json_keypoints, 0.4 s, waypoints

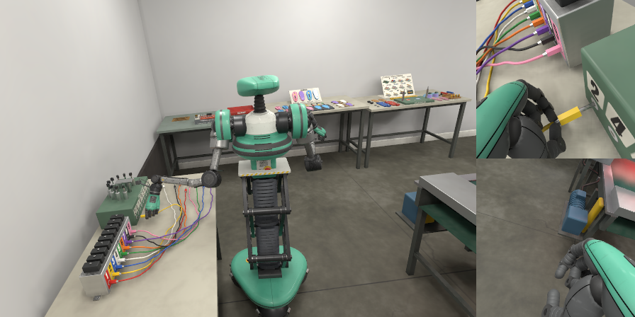R 376 -407 1034, 32 9 -94, -6 -99 -12, 7, tips 18 31 106, 18 63 108, 6 43 74, -10 40 66, -22 39 60. L -143 685 845, 8 33 -94, 99 9 11, 0, tips 18 -41 106, 18 -58 107, 7 -46 62, -10 -43 55, -23 -42 51. Base. Camera -1492 62 1766, 91 5 -40, 1 -100 -9
{"right": {"points": [337.6, -417.7, 1147.0, 376.8, -393.0, 1035.5, 375.0, -420.0, 1032.3], "thumb": [17.7, 30.9, 105.9], "index": [18.0, 63.1, 108.0], "middle": [6.3, 43.1, 73.7], "ring": [-9.7, 40.2, 66.1], "little": [-21.5, 38.8, 59.7]}, "left": {"points": [-152.6, 644.9, 957.6, -133.5, 685.5, 845.9, -153.3, 683.6, 843.6], "thumb": [18.1, -41.2, 105.6], "index": [18.4, -58.1, 107.2], "middle": [6.6, -45.7, 62.1], "ring": [-9.8, -43.4, 55.4], "little": [-22.6, -42.1, 50.6]}, "base": [0.0, 0.0, 0.000]}

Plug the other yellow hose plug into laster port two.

{"right": {"points": [337.8, -417.4, 1147.1, 377.0, -392.6, 1035.6, 375.2, -419.8, 1032.3], "thumb": [17.7, 30.7, 106.7], "index": [18.0, 62.9, 108.0], "middle": [6.3, 43.1, 73.8], "ring": [-9.8, 40.3, 65.5], "little": [-21.7, 39.5, 58.9]}, "left": {"points": [-155.3, 648.1, 956.9, -135.9, 688.9, 845.3, -155.7, 687.1, 842.9], "thumb": [20.1, -54.1, 96.8], "index": [21.4, -45.0, 99.8], "middle": [6.6, -45.7, 61.3], "ring": [-9.9, -43.5, 55.4], "little": [-21.5, -41.7, 50.8]}, "base": [-0.1, 0.1, 0.000]}
